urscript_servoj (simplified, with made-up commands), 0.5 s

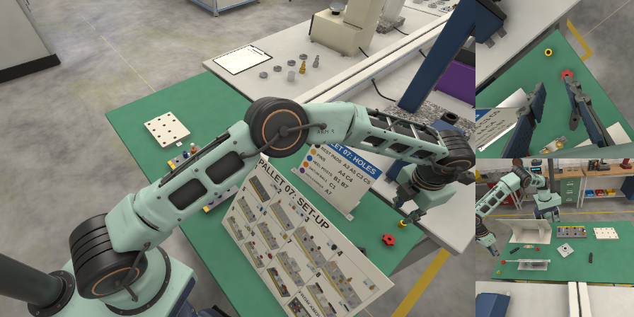R joints 30 61 -39 58 40 59 -19, 515 -525 1020, 16 -16 -97, -73 -69 0, 36. Torso joints 448. Base. Camera 11 -274 1655, 56 31 -77, 47 -88 -2
servoj([0.5222, 1.0581, -0.6786, 1.0088, 0.6978, 1.0360, -0.3365])
rq_move(189)
set_torso([0.448])
set_base([0.000, 0.000, 0.0000])

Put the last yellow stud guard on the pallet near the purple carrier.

servoj([0.5985, 1.2866, -0.6226, 0.7849, 0.7551, 0.8534, -0.2955])
